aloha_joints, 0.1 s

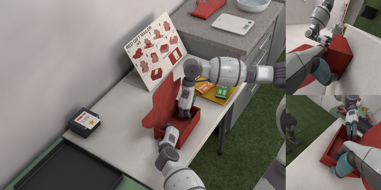R joints 40 25 -35 91 55 -88 -59, 609 -122 32, 1 -24 -97, -5 97 -24, 4, tips 20 44 153, 28 68 153, 5 69 153. L joints 22 37 -35 98 93 -24 -102, 637 88 41, 69 -27 -67, -3 92 -40, 19, tips 21 -38 152, 30 -77 154, 6 -79 156. Torso joints 541. Base. Camera 22 942 1338, 46 -55 -69, -81 -58 -8
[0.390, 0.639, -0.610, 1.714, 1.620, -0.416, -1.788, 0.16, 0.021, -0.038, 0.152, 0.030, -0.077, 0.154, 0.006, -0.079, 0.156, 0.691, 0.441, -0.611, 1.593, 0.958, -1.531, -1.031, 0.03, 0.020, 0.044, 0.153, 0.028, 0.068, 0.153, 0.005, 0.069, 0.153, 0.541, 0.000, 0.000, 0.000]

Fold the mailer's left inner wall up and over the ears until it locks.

[0.352, 0.596, -0.521, 1.671, 1.812, -0.494, -1.936, 0.04, 0.023, -0.051, 0.148, 0.029, -0.065, 0.151, 0.006, -0.069, 0.152, 0.690, 0.443, -0.616, 1.590, 0.948, -1.530, -1.031, 0.00, 0.025, 0.079, 0.137, 0.029, 0.047, 0.144, 0.006, 0.061, 0.150, 0.541, 0.000, 0.000, 0.000]
